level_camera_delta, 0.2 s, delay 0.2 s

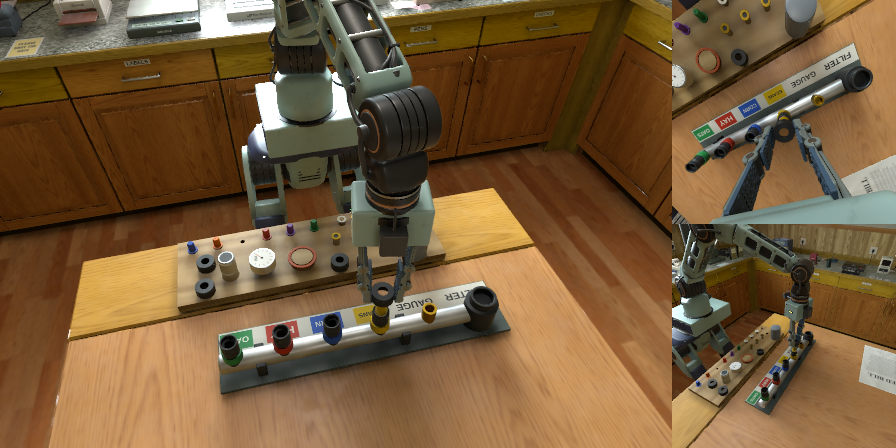R 59 541 404, 0 100 0, 100 0 1, 33. Base. Camera 694, -1 71 70, 100 2 0

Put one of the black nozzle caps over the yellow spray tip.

R500529501500500500494
